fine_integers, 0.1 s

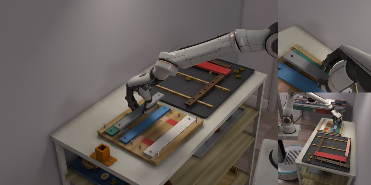R 694 14 86, 1 -1 -100, 95 -32 2, 29, tips 21 41 176, 34 91 178, 9 92 178, -14 60 80, -31 60 72. Base. Camera 121 1349 1132, 33 -77 -55, -93 -37 -4
69357,1414,8606,25441,18159,84,2896,2139,4111,17642,3390,9098,17831,913,9175,17800,-1399,6014,7985,-3115,5976,7237,0,0,0

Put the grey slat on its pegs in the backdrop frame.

69883,1989,7281,25426,18164,192,1396,2243,5706,17252,3273,8257,17583,868,8468,17498,-1417,6050,7975,-3063,5974,7223,2,1,1
